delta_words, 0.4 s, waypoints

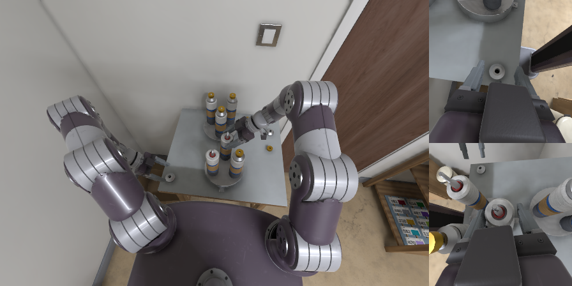R 60 653 440, -70 71 -6, -7 1 100, 71. L -234 759 328, 70 71 -8, -12 1 -99, 68. Base. Camera 837, 0 84 54, 100 0 0

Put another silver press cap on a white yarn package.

R right 12 down 2 away 1 tipaway 0 L right 0 B500500500
